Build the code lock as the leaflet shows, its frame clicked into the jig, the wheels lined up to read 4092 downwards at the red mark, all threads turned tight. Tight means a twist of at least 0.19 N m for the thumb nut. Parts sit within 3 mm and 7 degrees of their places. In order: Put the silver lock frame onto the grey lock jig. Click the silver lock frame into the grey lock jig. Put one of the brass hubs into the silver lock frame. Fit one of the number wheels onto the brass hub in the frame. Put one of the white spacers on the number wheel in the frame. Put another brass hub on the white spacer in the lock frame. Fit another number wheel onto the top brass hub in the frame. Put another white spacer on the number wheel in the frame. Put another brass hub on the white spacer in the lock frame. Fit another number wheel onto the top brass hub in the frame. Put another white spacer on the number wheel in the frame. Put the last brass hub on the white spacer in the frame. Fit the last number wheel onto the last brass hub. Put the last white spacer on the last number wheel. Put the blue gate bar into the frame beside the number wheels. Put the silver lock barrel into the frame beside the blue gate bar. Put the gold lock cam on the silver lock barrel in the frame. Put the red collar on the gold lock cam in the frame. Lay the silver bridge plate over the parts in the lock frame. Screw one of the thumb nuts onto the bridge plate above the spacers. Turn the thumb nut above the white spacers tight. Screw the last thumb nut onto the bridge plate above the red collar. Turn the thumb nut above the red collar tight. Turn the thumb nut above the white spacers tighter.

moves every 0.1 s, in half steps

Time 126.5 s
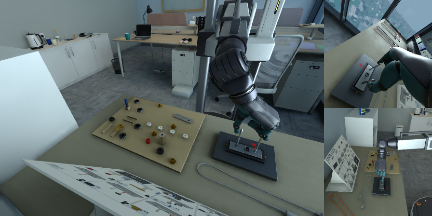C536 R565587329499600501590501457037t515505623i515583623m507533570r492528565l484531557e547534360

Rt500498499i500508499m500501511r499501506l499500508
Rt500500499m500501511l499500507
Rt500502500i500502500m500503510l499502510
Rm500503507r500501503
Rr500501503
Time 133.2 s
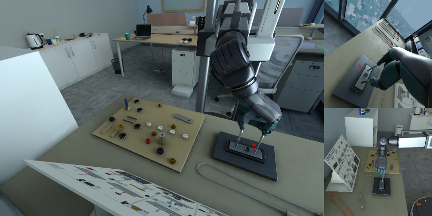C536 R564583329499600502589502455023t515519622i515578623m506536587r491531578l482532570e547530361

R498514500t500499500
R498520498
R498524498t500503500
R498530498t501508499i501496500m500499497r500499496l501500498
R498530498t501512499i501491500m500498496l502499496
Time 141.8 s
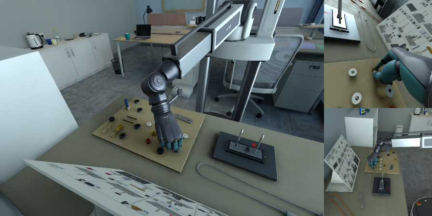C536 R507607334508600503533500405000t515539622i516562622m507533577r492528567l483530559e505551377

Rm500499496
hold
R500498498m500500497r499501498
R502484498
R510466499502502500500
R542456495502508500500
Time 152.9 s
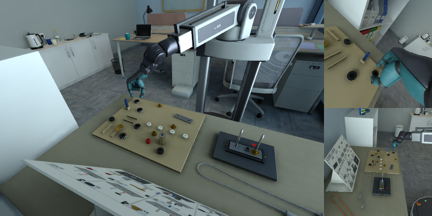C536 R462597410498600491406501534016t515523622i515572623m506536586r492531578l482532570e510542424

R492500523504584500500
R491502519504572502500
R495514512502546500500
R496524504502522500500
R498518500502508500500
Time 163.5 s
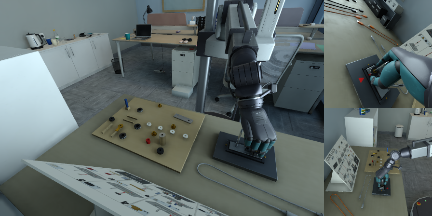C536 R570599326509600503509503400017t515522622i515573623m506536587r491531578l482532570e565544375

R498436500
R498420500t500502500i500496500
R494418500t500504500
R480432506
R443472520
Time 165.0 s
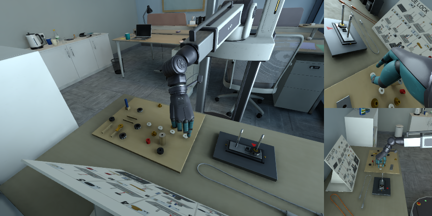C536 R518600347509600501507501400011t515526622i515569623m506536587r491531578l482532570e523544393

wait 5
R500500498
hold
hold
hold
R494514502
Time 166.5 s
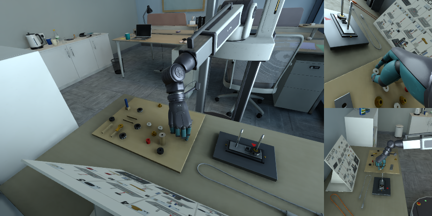C536 R517607348509600501507501400004t515531622i516562622m506536587r491531578l482532570e522550393

Rt500505500
Rt500501499
Rt500501499i499503500
Rt500505498i500498500m500499497r500499497l501500499
Rt500507498m500498496r500499496l501499496
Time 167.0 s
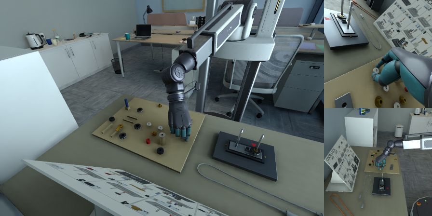C536 R517607348509600501507501400002t515533622i515565622m506536587r491531578l482532570e522550393

Rm500498496
Rt501507498i501497499m500498496r500499496l501499496
Rt501508498i501495499m501498496r500499496l501499496
Rm501499496r500499496
Rm500499496r500499496l501500497
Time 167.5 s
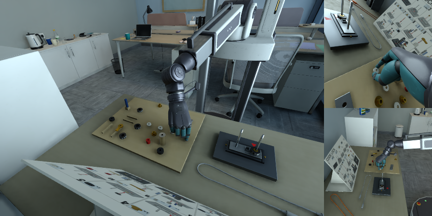C536 R517607348509600501507501400000t515535622i516564622m507533580r492530572l483531563e522550394

Ri500495499m500499496r500499496l501500498
Rt501508498m500499496r500499496l501500498
Rr500500496l500500498
Rm500500497
Rr500500497
Rm500500498r500500497
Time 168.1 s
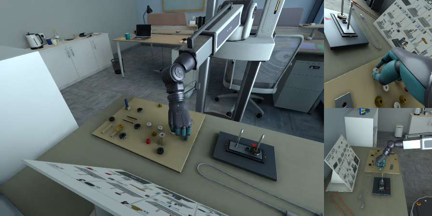C536 R517607348509600501507501400000t515535622i516564622m507532574r492529567l483531559e522550394

hold
Rt502509497
hold
Ri501494499m500500498r500500497l501500500
hold
Rt501509497
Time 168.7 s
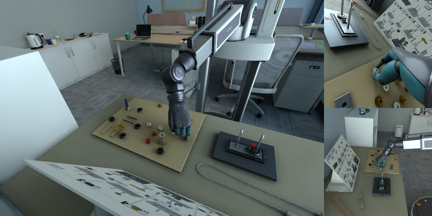C536 R517607348509600501507501400000t515535622i516564622m507532572r492529566l483530558e522550394

Rl501500500
hold
hold
Rt501510497m500500499
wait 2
Rt500505498i500497499l500501500
Rt500499500i500499500m500500501r500500501l500500501
Ri500501500r500500501l500500501
Rt500499500r500500501l500499500
Ri500501500r500500499
Rt500499500i500502500
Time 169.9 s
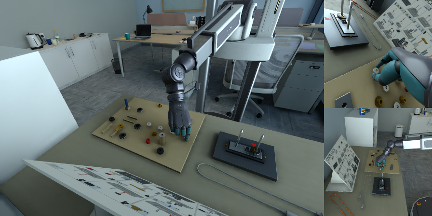C536 R517607348509600501507501400000t515533622i516565623m507533572r492529566l483530558e522550393

Rt500497500i500503500
Rt501497500i500502500
Rt501498500
Ri500499500
Rt500497500m500500505r500500503l501500504
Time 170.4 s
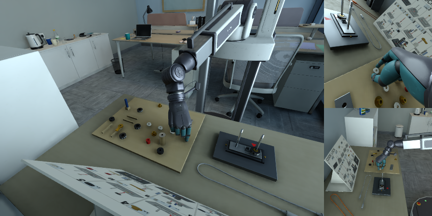C536 R517607348509600501507501400004t516530622i516567623m507533572r492529566l483530557e522550393

Rm500500506r500500504
Rr500500504l501500504
Rt500498500m500501503r499500503l500500502
Rm500501502r499501502l500500502
Rt500505499m499504509r499503508l499503510
Rt500506500i500499500
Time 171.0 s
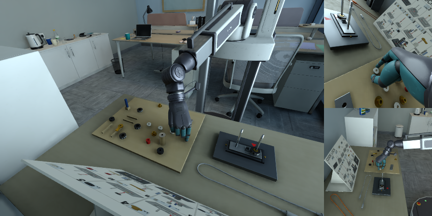C536 R517607348509600501507501400007t515528622i516566623m507534580r492530573l483530563e522550393

hold
Rt500504500
Rt500505500i500498500
hold
Rt500499500
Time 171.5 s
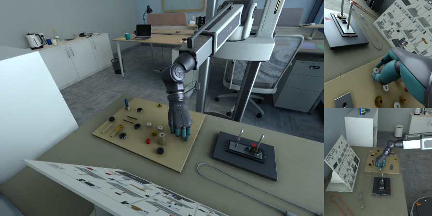C536 R517607348509600501507501400001t515534623i516565623m506537587r491532579l482532570e522550393

Rt500502499i499500500
Rt500507497i500495499m500499499r500499497l500500499
Rt501509497i501494499m500498496r500499496l501499496
hold
Rm500498496r500499496l502499496
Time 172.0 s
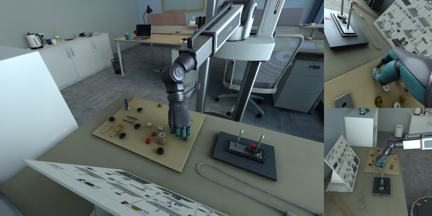C536 R517607348509600501507501400000t515535622i516564622m506535584r491531576l482532567e522550394

Rm500498496r500499496l501499496
Rm501498496r500499496
Rm501499496r500499496l501500497
R500490498m500499496r500499496l501500497
R500472498
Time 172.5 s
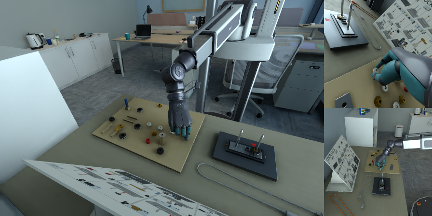C536 R517606348509600501507501400000t515535622i516564622m507533577r492529571l483531561e522550394

R506452496m500500497r500499496
R515436493
R535434485500502500500
R560438475500504498500
R586448465500506498500
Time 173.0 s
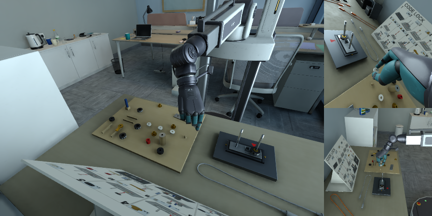C536 R527589343509600501505501400000t515536622i516564623m507533575r492529569l483531560e529536392

R607458456500508500500
R620464449500508500500
R624466448500508498500
R619470453500506498500
R607472456500506500500
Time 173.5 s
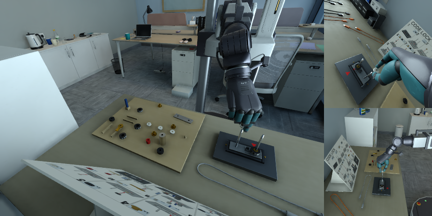C536 R557580331509600501498502400000t515536622i516564623m507533575r492529569l483531560e558528382

R582484466500506500500
R550504478
R523520488
R508528495
R502524500
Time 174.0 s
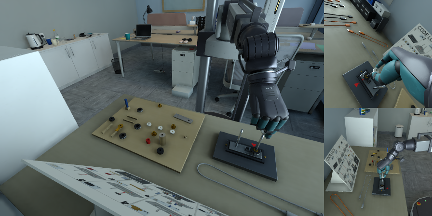C536 R570582326508600501495502400000t515536622i516564623m507533575r492529569l483531560e569529378

R498512500
hold
hold
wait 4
R496500500
hold
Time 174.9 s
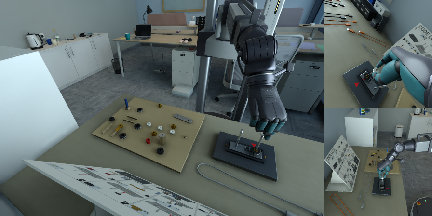C536 R570583326508600501495502400000t515536622i516564623m507533575r492529569l483531560e569530378

hold
hold
R498500500498500500500
R500502500
Rt501506499i500494499m500500499r500500498
R498504500
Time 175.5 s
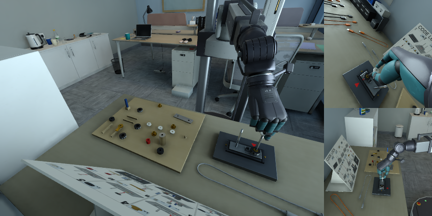C536 R570584326508600500495501400000t515536622i515564623m507533575r492529568l483531560e569531378

R498506500
hold
R498502498
hold
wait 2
R498506502
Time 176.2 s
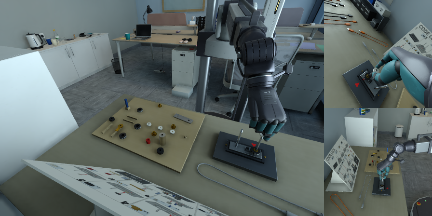C536 R570585326508600500495501400000t515535623i516563622m507533574r492529568l483531560e569532378

R498510502
R498510500
R498510500
R498508500t502507497r500501498
R498506500
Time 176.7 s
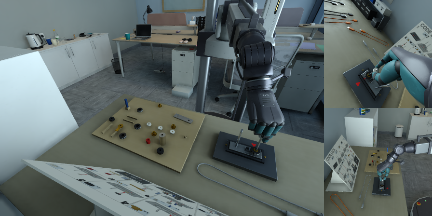C536 R571587326508600500495501400000t516535623i516564622m507533574r492529568l483531560e569534378

hold
hold
hold
R498514500t500511497i501490498m500500499r499500497l500501500
R498530500t501512496i502489498m500500497r499500496l500500499
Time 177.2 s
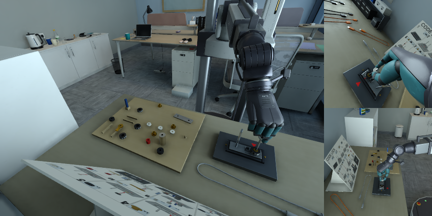C536 R570589326508600500495501400000t516535622i516564622m507533574r492530567l483531560e569535378

R498542500t501513496i502488497l500500498
R498548500m500500497r500500496
R498542502
R498530500t501509497i501491498r500500498
R498516500t500503499i500497499m500500501r499500500
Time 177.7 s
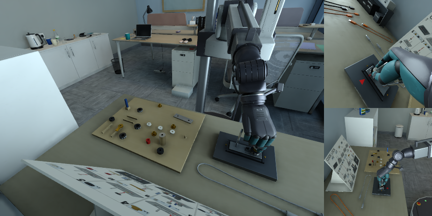C536 R570600327508600500495501400000t516536622i516564622m507533571r492529564l483531557e569544378

Rt500499500i500499500r500500501l500500501
Rt500499500i500501500
Rt500499500
Rt500499500i500501500
Rt500497500i500503500
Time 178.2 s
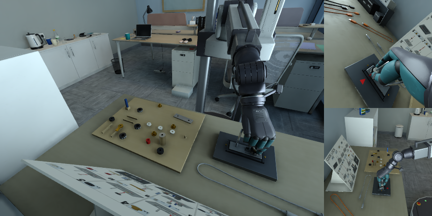C536 R571600327508600500495501400000t516534622i515566623m507533572r492529565l482531558e569544378

Rt500493500i500506501m500501503r500500503l500500504
Rt500492499m500500507r500499505
Ri500503500m500501506r500499506l500501509
Rt500497500i500499500m499501505r500500506l500501505
Ri500498500m499500506r499503506l500502505
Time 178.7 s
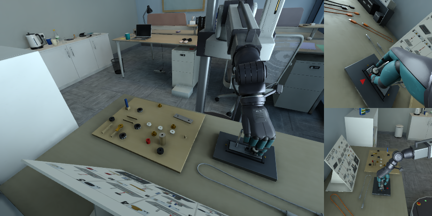C536 R571600327508600500495501400011t515526622i516571623m507534578r492528572l482531565e569544378

Ri499498500m499501506r499503505l500501504
Rm500502507r499502504l500501505
Rm500501503
Rm500501502
Rm500501501
R498498500
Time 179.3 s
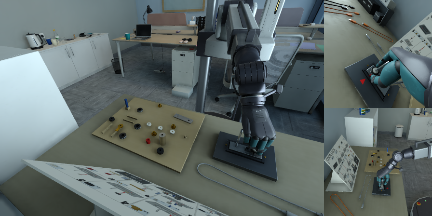C536 R571600327508600500495501400011t515526622i515569623m506535586r491531578l482532570e569544378

R498482500
R498464498
R498442498
R498424500
R496418502
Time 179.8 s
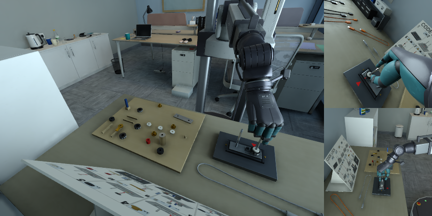C536 R570586327508600500495501400012t515526622i515569623m506536587r491531578l482532570e569534379

R490426505t499502500i500497500
R473450512500492500500t500504499i501494499r500500499
R450476526500486500500t500509498i501490499m500499497r500499496l501499498
R421508542500478498500t500501500i500499500m500500501r500500499l500500501
R400530554500472498500t500504499i500497500m500500499r500500499l501500500
